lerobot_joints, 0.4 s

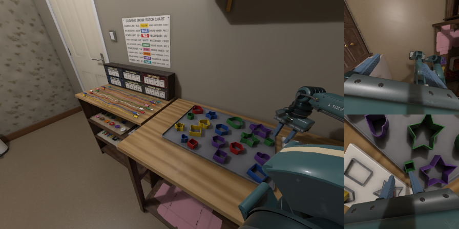R joints 89 110 -94 76 -85 87 -114, 204 -698 68, 1 7 -100, 99 -17 0, 37. L joints 8 113 13 105 118 -103 19, 333 434 296, 0 0 -100, 0 -100 0, 110. Torso joints 324. Base. Head -32 33. Camera 105 -47 472, 71 -44 -55, -53 -85 0
{"right_j1.pos": 89.4, "right_j2.pos": 109.5, "right_j3.pos": -94.1, "right_j4.pos": 75.6, "right_j5.pos": -85.1, "right_j6.pos": 87.3, "right_j7.pos": -114.4, "right_grip.pos": 34, "left_j1.pos": 7.9, "left_j2.pos": 113.4, "left_j3.pos": 12.7, "left_j4.pos": 104.6, "left_j5.pos": 118.5, "left_j6.pos": -102.8, "left_j7.pos": 19.0, "left_grip.pos": 100, "t1.pos": 324.2, "forward.pos": 0.0, "left.pos": 0.0, "turn_left.pos": 0.0, "pan.pos": -32.0, "tilt.pos": 33.1}

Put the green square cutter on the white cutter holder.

{"right_j1.pos": 88.0, "right_j2.pos": 105.6, "right_j3.pos": -95.1, "right_j4.pos": 75.5, "right_j5.pos": -87.2, "right_j6.pos": 83.3, "right_j7.pos": -114.9, "right_grip.pos": 34, "left_j1.pos": 7.9, "left_j2.pos": 113.4, "left_j3.pos": 12.6, "left_j4.pos": 104.7, "left_j5.pos": 118.4, "left_j6.pos": -102.8, "left_j7.pos": 19.0, "left_grip.pos": 100, "t1.pos": 324.3, "forward.pos": 0.0, "left.pos": 0.1, "turn_left.pos": 0.0, "pan.pos": -32.0, "tilt.pos": 33.1}
